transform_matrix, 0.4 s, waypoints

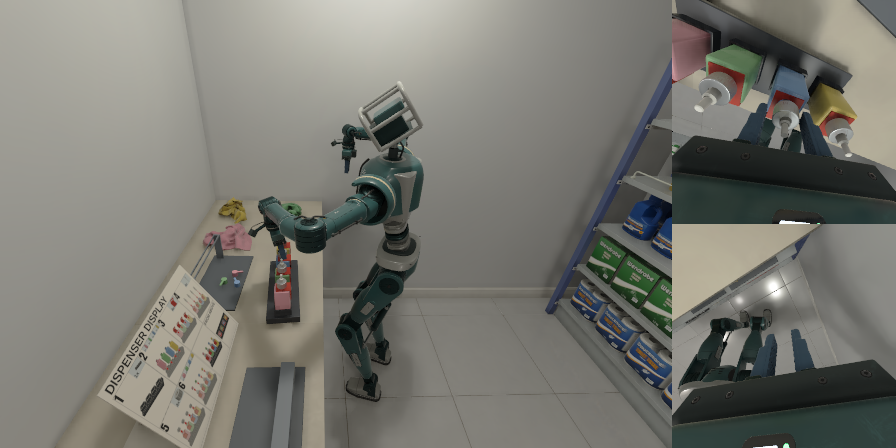R 332 -333 281, 0 0 -100, 18 -98 0, 22. L 344 337 164, -14 -12 -98, 64 -77 0, 46. Base. Camera -207 1205 883, 31 -81 -50, -93 -38 4
right matrix: 0.984 0.178 0.004 0.332 0.178 -0.984 0.004 -0.333 0.005 -0.003 -1.000 0.281; gripper: 0.022
left matrix: 0.759 0.635 -0.142 0.344 0.624 -0.772 -0.117 0.337 -0.184 0.000 -0.983 0.164; gripper: 0.046
base: 0.000 0.000 0.000

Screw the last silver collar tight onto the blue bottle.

right matrix: 0.984 0.178 0.004 0.332 0.178 -0.984 0.003 -0.333 0.005 -0.003 -1.000 0.281
left matrix: 0.088 0.996 -0.010 0.344 0.993 -0.088 -0.082 0.336 -0.083 -0.003 -0.997 0.163
